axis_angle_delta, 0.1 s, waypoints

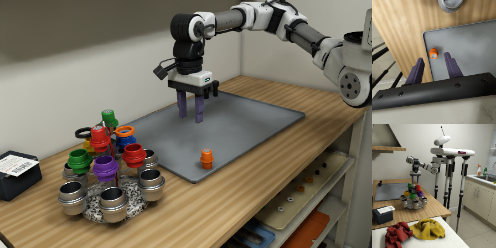R 588 234 181, 1 1 -100, 100 2 1, 45. Base. Camera 9 853 541, 63 -65 -41, -73 -68 -5

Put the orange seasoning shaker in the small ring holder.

position: -0.3 -2.0 -1.8; rotation: -0.11 0.14 -0.98 4.1
base: 0.0 0.1 0.0
